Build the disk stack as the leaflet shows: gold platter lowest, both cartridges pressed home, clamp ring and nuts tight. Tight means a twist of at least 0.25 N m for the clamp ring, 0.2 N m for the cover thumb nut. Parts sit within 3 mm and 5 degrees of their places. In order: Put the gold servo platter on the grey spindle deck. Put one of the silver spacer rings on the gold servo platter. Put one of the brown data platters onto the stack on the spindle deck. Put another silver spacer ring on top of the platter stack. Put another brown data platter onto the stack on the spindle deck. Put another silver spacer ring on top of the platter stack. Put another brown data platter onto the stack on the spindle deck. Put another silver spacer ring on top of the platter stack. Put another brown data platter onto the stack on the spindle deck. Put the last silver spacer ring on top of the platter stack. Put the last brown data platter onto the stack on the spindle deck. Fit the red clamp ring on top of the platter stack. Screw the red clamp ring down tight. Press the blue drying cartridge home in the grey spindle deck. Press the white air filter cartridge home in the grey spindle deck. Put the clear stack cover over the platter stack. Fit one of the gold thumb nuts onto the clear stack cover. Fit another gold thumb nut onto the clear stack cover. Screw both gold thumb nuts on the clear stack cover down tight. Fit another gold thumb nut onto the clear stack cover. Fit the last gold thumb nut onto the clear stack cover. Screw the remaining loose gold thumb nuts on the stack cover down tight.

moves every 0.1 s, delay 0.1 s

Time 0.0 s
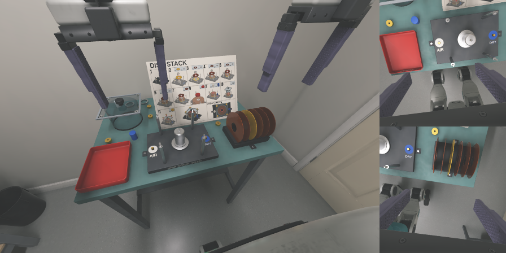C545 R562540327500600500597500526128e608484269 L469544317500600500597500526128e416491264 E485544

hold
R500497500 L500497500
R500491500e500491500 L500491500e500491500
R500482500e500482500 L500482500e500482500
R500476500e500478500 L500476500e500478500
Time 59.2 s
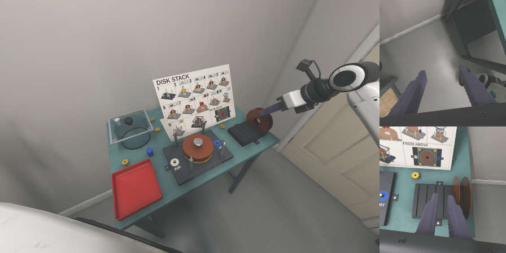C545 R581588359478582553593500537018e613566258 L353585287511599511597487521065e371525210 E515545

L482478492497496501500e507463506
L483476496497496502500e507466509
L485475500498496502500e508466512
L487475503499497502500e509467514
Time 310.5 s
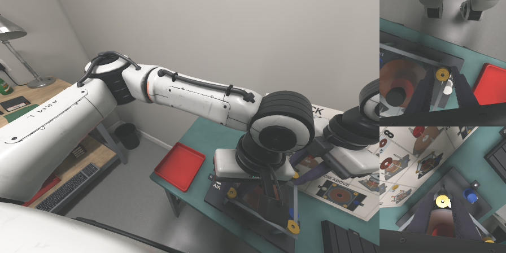C545 R578595292500600500520500402035e630531238 L529596280500600500400500495035e463531315 E515545

R500500500500450500500 L500500500500443500500
R500500500500449500500e499498501 L500500500500443500500
R500500501500449500500 L500500500500443500500
R500500500500450500500 L500500500500444500500
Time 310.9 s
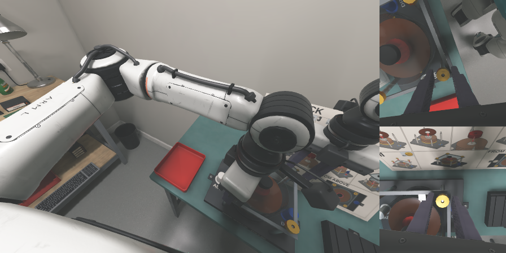C545 R578595293500600500587501451035e630531238 L529596280500600500448501415035e462528314 E515545

R500500500500450499500 L500500499500444500500e500493499
R500500500500449499500 L500500499500443500500
R500500500500449500500 L500500500500443500500
R500500500500450500500e500500499 L500500500499443500500e499492499
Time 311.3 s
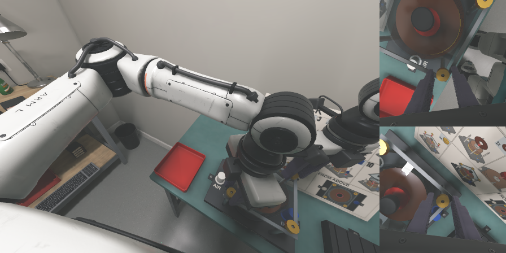C545 R578595293500600500599500516035e630532238 L529596280500600501519501402035e463525314 E515545

R500500500500450500500 L500500500499443500500
R500500500500449500500 L500500501500443500500
R500501500500449500500 L500500500500443500500
R500500500500450500500e500499500 L500500500500443500500e500488497
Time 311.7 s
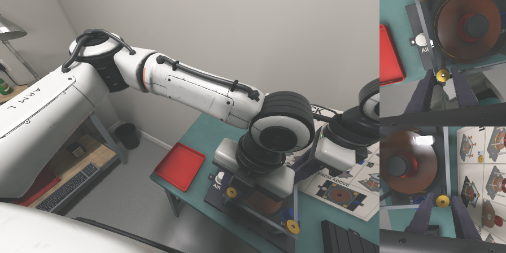C545 R578596292500600500553500585035e630533238 L529596280500600500592500460035e462522313 E515545

R500500500500450500500 L500500500500443500500
R500500500501450500500 L500500500500443500500
R500500500500449500500 L500500500500444500500
R500500500500452500465 L501499500500447500465
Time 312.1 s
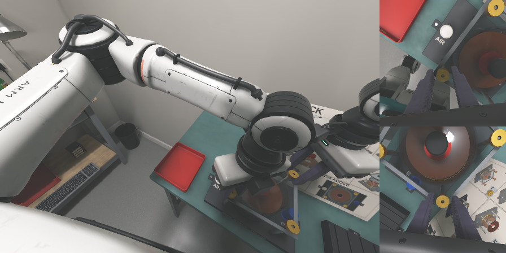C545 R578595292500600500480500598035e630534238 L529596280500600500590500543035e462517312 E515545

R500500500500465500500e499498501 L500500500500461500500
R500500500501480500500 L500500500500477500500
R500500500501492500500 L500500500500490500500e500495499
R500500500500498500500
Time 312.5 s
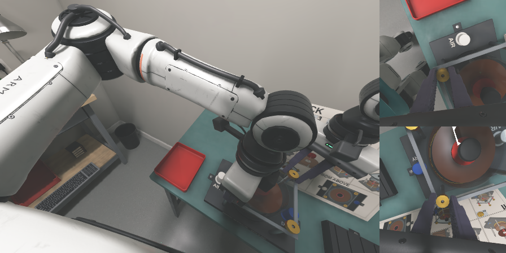C545 R579596292500600501447499585025e630533238 L529596280500600500566500575023e463515311 E515545

hold
hold
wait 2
R500500500500516500500 L501499500500516499500
R500500500500532500500 L501499500500532499500
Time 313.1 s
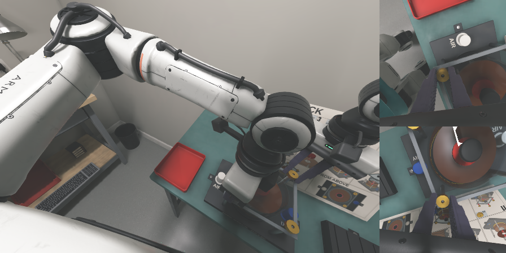C545 R578596292500600500455500589025e630534238 L529596280500600500572500569023e463515312 E515545

R500500500500542500500 L501499500500542500500
R500500500500547500500 L501500500500547500500
R500500500500549500500 L500500500500549500500e499507502
R500500500500549500500e499497501 L500500500500549500500
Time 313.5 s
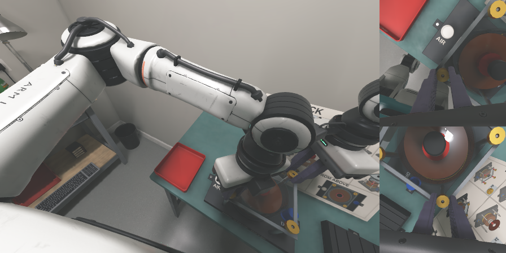C545 R578596292500600500512500599025e630534238 L529596280500600500598500518023e463518312 E515545

R500500500500549500500 L500500500500550500500
R500500500500549500500 L500500500500550500500
R500500500500549500500 L500500500500549500500
R500500500500550500500e500497500 L500500500499549500500
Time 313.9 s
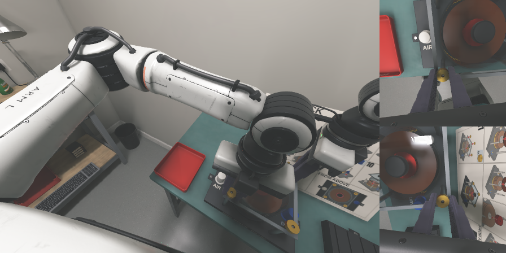C545 R578595292500600500581500558025e630533238 L529596280500600500579500439023e463523314 E515545

R500500500500550500500 L500500500499550500500
R500500500500547500500 L500500500500547500500
R500500500500536500500 L500500500500536500500
R500500500500525500500 L500500500500526500500e499500500
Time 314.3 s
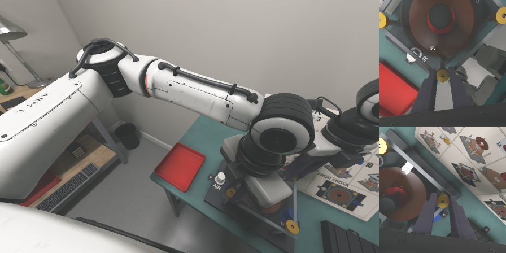C545 R578596292500600500600500496025e630533238 L529597280500600500525500403023e463526314 E515545

R500500500500520500500e501497498 L500500500500521500500
R500500500500518500500 L499500500500519500500
R500500500500514500500 L499500500500515500500
R500500500500509500500 L499500500500510500500
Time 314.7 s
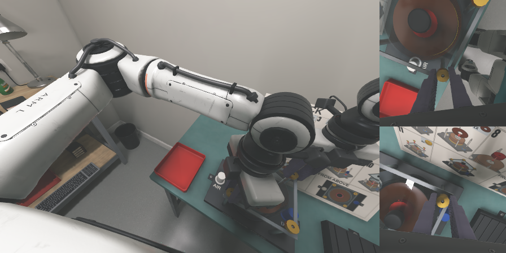C545 R578596292500600500595500469025e630532238 L529596280500600500499500400023e462526314 E515545

R500500500500499500500 L500500500500499500500
hold
hold
hold
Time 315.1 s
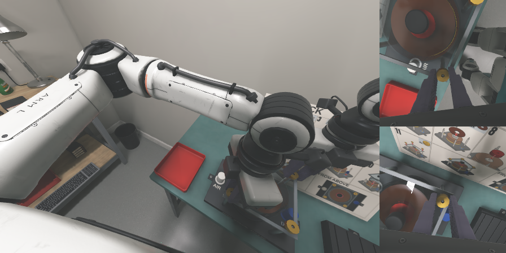C545 R578596292500600500595500470025e630532238 L529596280500600500499500400023e463526314 E515545

hold
R500500500500518500500
R500500500500537500500
R500500500500549500500
R500500500500555500500e500495499
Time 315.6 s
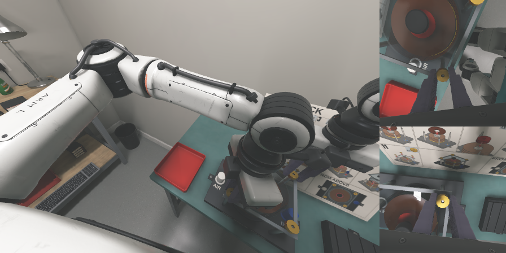C545 R578596292500600500572500430025e630532238 L529596280500600500500500400023e463526314 E515545

R500500500500558500500
R500500499500558500500
R500500499500558500500
R500500499500555500510
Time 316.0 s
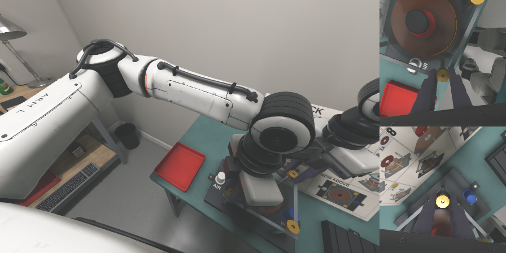C545 R579596292500600500504500400025e630531238 L529596280500600500500500400023e463526314 E515545

R500500499500540500500
R500500499500523500500
R500500500500510500500
hold
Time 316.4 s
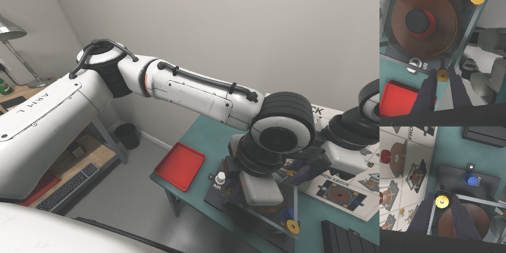C545 R579596292500600500454500411035e630531238 L529596280500600500500500400023e463526314 E515545

hold
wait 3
R500500500500482500500e499497501
R500500500500462500500
R500500500500451500500
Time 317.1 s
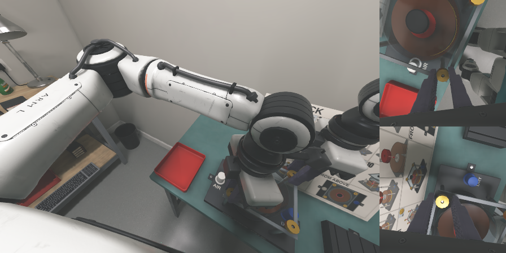C545 R578596292500600500471500404035e630531238 L529596280500600500500500400023e463526314 E515545

R500500500500445500500
R500500501500443500500e501500499
R500500500500442500500
R500500500500442500500
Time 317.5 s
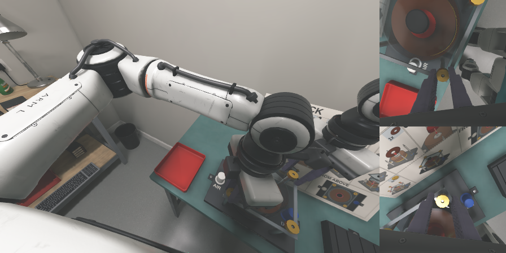C545 R579596292500600500550500413035e630531238 L529596280500600500500500400023e463526314 E515545

R500500500500442500500
R500500500500442500500e500500500
R500500500500442500500
R500500500500442500500
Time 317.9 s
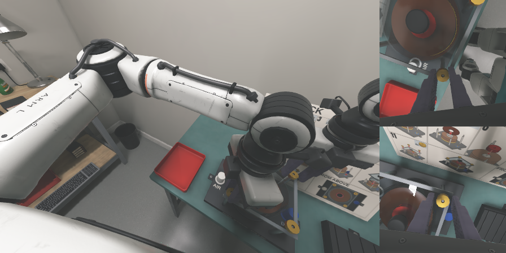C545 R578596292500600500599500483035e630532238 L529596280500600500500500400023e463526314 E515545

R500500500500445500465
R500500500500460500500e500500500
R500500500500478500500
R500500500500491500500
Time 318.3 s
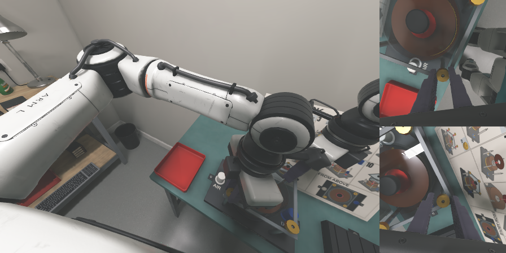C545 R578596292500600500587500550035e630533238 L529596280500600500500500400023e463526314 E515545

hold
hold
R500500500500500500500
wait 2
R500500500500512500500
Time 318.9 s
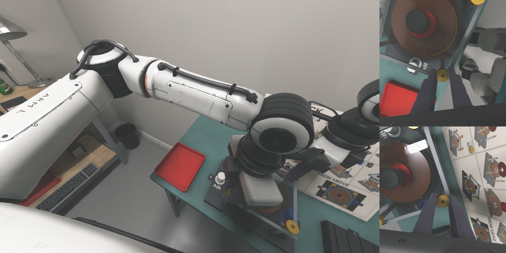C545 R578596292500600500584500554024e630533238 L529596280500600500500500400023e463526314 E515545

R500500500500525500500
R500500500500530500500
R500500500500529500500e499497501
R500500500500525500500
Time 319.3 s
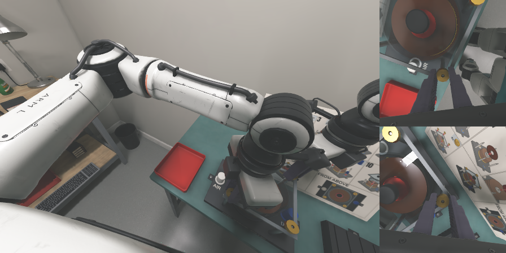C545 R578596292500600500599500516024e630533238 L529597280500600500500500400023e463526314 E515545

R500500500500522500500
R500500500500520500500
R500500500500519500500
R500500500500520500500
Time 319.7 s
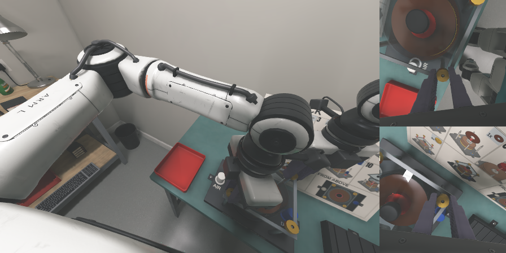C545 R578596292500600500599500485024e630533238 L529597280500600500500500400023e463526314 E515545

R500500500500520500500
R500500500500519500500
R500500500500519500500e500496499
R500500500500520500500
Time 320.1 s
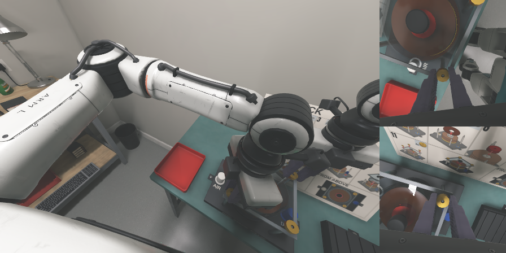C545 R578596292500600500592500460024e630533238 L529597280500600500500500400023e463526314 E515545

R500500500500520500500
R500500500500520500500
R500500500500520500500
R500500500500520500500
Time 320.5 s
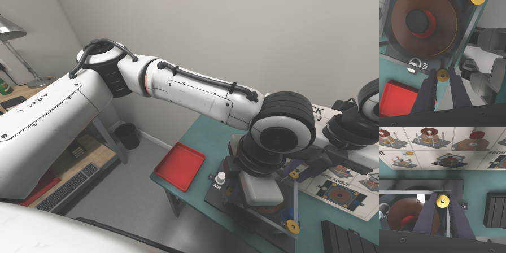C545 R578596292500600500573500432024e630532238 L529596280500600500500500400023e463526314 E515545

R500500500500519500500
R500500500500515500500
R500500500500511500500
R500500500500498500500
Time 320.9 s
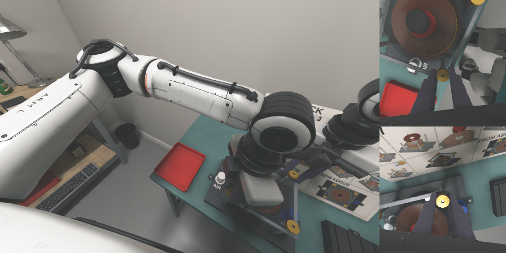C545 R578596292500600500558500418025e630532238 L529596280500600500500500400023e463526314 E515545

hold
hold
hold
hold
R500500500500509500500 L500500500500510500500
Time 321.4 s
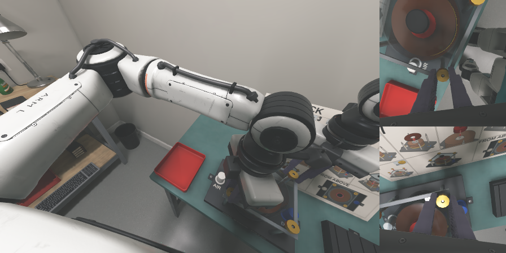C545 R578596292500600500561500421024e630532238 L529596280500600500500500400023e463526314 E515545

R500500500500519500500 L500500500500519500500
R500500500500523500500 L500500500500523500500
R500500500500522500500 L500500500500523500500
R500500500500519500500 L500500500500521500500
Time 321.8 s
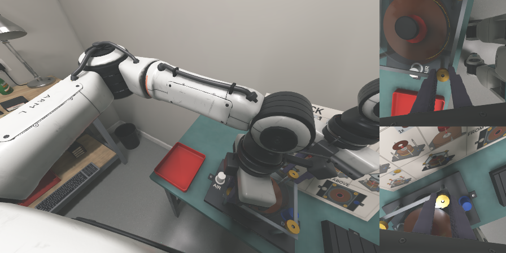C545 R578596292500600500540500408025e630532238 L529596280500600500477500403024e463527314 E515545

R501500500500515500500 L500500500500517500500
R501500500500509500500 L500500500500511500500
hold
hold
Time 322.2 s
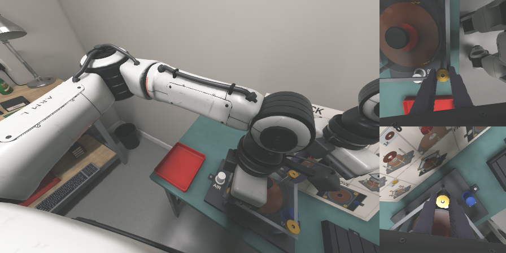C545 R578596292500600500522500402024e630532238 L529596280500600500458500409025e463528314 E515545

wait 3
R500500499
hold
hold
R500500499500507500500
R500500499500514500500
R501500499500516500500e499496500
